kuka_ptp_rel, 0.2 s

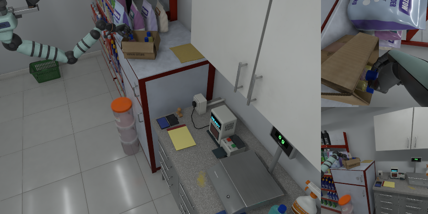R joints 0 51 80 -11 -67 -59, 781 3 1416, 65 -50 -57, 62 79 0, 23, tips 15 28 124, 22 67 125, 5 65 125, -11 40 62, -27 38 57. Torso joints 528. Base. Camera 397 -1746 2336, 23 69 -69, 93 -37 -6

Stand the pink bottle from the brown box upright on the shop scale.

PTP_REL {A1 0.06, A2 3.90, A3 -0.12, A4 -1.43, A5 -3.93, A6 1.82}
GRIP(8.1)
SET_ring({ring_x 0.0, ring_y 0.0, ring_z -1.7})
